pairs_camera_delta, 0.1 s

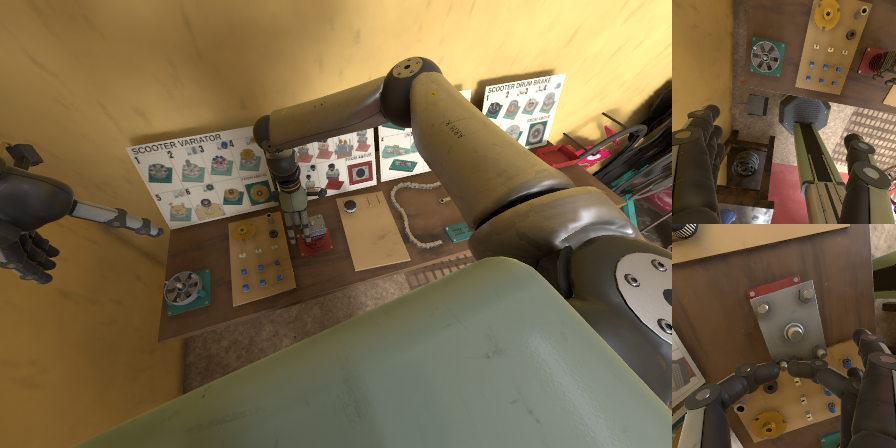R -112 -10 732, 8 62 78, 7 77 -63, 7, tips 0 -14 129, 23 78 145, 0 11 131, -23 78 145. L -370 34 354, 0 55 84, 92 -33 21, 126, tips 0 76 145, 23 -74 147, 0 -74 147, -23 -74 147. Base. Head -23 57. Camera 738, 0 -54 -84

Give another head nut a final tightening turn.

R: position x=+0 y=+0 z=+0 rotation rx=+0.0 ry=+0.0 rz=-0.4 grip=-7 thumb thumb_x=+0 thumb_y=+15 thumb_z=-10 index index_x=+0 index_y=+0 index_z=+0 middle middle_x=+0 middle_y=-25 middle_z=-20 ring ring_x=+0 ring_y=+0 ring_z=+0 | L: position x=+0 y=+0 z=+0 rotation rx=+0.0 ry=+0.0 rz=+0.0 | base forward=+0 left=+0 turn_left=+0.0
